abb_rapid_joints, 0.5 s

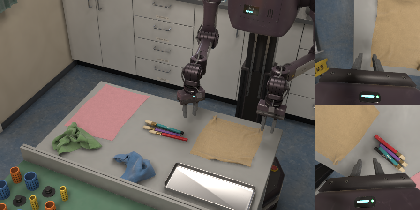R joints -10 3 -9 109 7 -95 -41, 408 -186 927, 7 0 -100, 70 -71 5, 34. L joints -17 11 -27 114 33 -88 -5, 352 145 912, 11 0 -99, 0 -100 0, 30. Torso joints 900. Base. Camera 1717 273 2069, -71 -33 -62, -42 91 -1
T_ROB_R: MoveAbsJ [-10.1,3.3,-9.4,109.1,6.9,-94.8,-41.4], vmax, fine, tool0;
T_ROB_R: g_MoveTo 34.0;
T_ROB_L: MoveAbsJ [-16.8,11.4,-26.5,114.4,33.3,-88.4,-4.9], vmax, fine, tool0;
T_ROB_L: g_MoveTo 29.7;
Set_torso [900.3];
Set_base [0.0,0.0,0.0];

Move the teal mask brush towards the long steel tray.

T_ROB_R: MoveAbsJ [-8.0,-0.3,0.0,106.4,-2.3,-95.9,-59.1], vmax, fine, tool0;
T_ROB_L: MoveAbsJ [-16.8,11.3,-26.5,114.3,33.3,-88.3,-4.9], vmax, fine, tool0;
Set_base [0.1,-0.1,0.0];
